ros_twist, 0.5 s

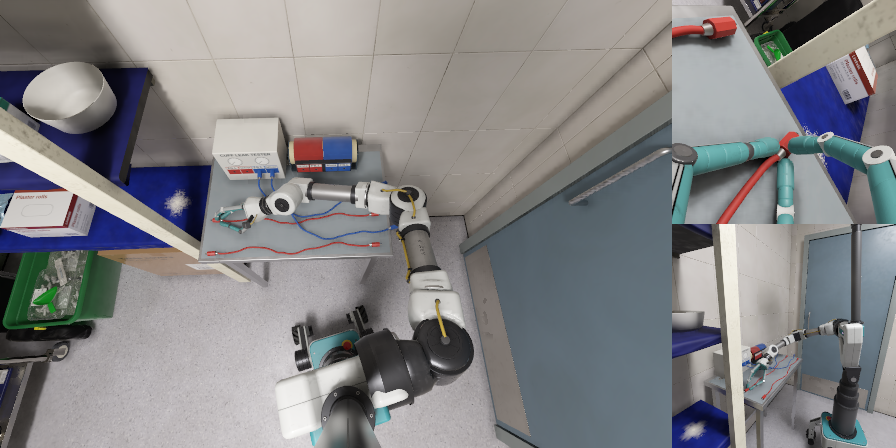R 620 261 14, 22 84 -49, 90 3 44, 10, tips 0 -11 199, 10 5 200, -10 7 200. Base. Camera 149 -21 943, 34 -10 -93, -28 -96 0

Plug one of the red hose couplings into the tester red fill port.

twist: {linear: {x: 0.000, y: -0.001, z: -0.002}, angular: {x: -0.01, y: 0.00, z: 0.00}}
gripper: {position: 0.000}
thumb: {thumb_x: 0.000, thumb_y: 0.013, thumb_z: -0.004}
index: {index_x: -0.013, index_y: -0.008, index_z: -0.007}
middle: {middle_x: 0.015, middle_y: -0.008, middle_z: -0.005}
cmd_vel: {linear: {x: 0.000, y: 0.000}, angular: {z: 0.000}}
